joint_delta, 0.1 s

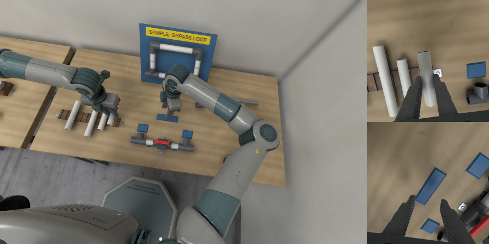R joints 80 33 -79 105 -89 90 -46, 563 -97 73, -9 17 -98, -89 -46 1, 52. L joints 96 36 -100 123 -89 83 -89, 489 138 79, -1 0 -100, 8 -100 0, 24. Torso joints 658. Base. Camera 232 -206 819, 37 2 -93, 21 -98 6

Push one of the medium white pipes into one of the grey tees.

R502517497493475494604500 L497425503461503493536476 B500500500
